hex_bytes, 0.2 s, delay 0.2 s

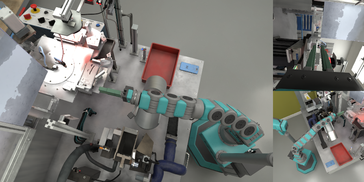R -153 814 265, -97 0 24, 0 -100 0, 16. Camera 1215, 0 95 30, 100 0 0

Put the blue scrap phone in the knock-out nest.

7FF828774800801800CD4
